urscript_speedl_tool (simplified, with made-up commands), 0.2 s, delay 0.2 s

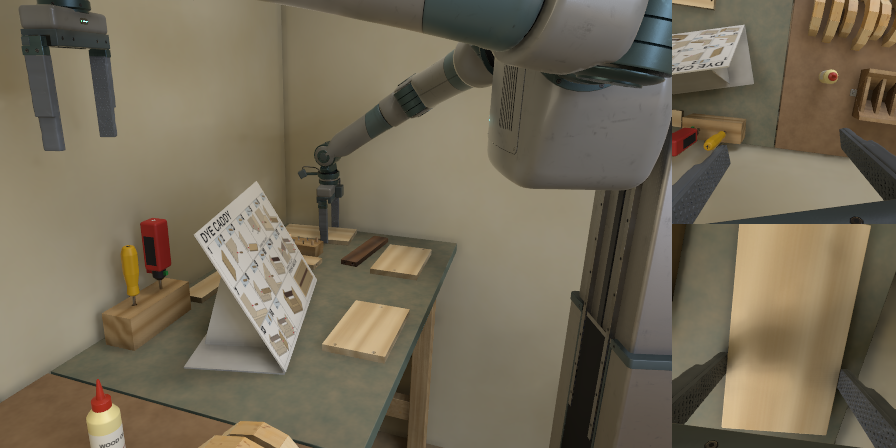R -17 516 1576, 2 100 7, 25 -7 97, 128. L -362 96 730, 0 100 0, -8 0 -100, 128. Base. Camera 538, 0 30 95, 100 0 0

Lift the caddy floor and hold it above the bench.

right: speedl(in_tool([0.002, 0.004, 0.004, 0.14, -0.01, 0.01]), a=5)
right: rq_move(0)
left: speedl(in_tool([0.000, 0.000, 0.000, 0.00, 0.00, 0.00]), a=5)
left: rq_move(0)
set_base([0.000, 0.000, 0.00])
